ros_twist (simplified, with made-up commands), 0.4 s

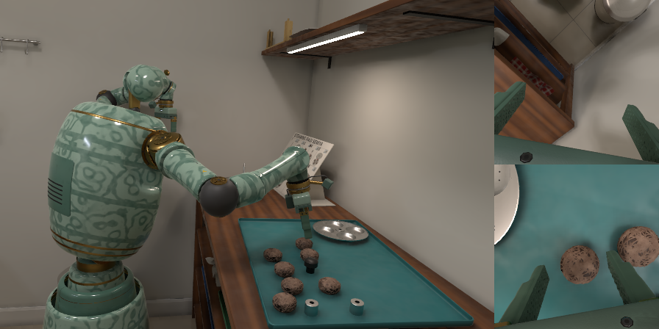R 369 -588 63, 17 -20 -97, -76 -64 0, 66. L 445 262 241, 0 0 -100, 0 100 0, 110. Base. Camera -511 -1144 450, 72 67 -19, 69 -72 6

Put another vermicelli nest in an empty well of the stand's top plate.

right_twist: {linear: {x: -0.003, y: 0.002, z: -0.058}, angular: {x: 0.00, y: 0.00, z: 0.00}}
right_gripper: {position: 0.066}
left_twist: {linear: {x: 0.000, y: 0.000, z: 0.000}, angular: {x: 0.00, y: 0.00, z: 0.00}}
left_gripper: {position: 0.110}
cmd_vel: {linear: {x: 0.000, y: 0.000}, angular: {z: 0.000}}
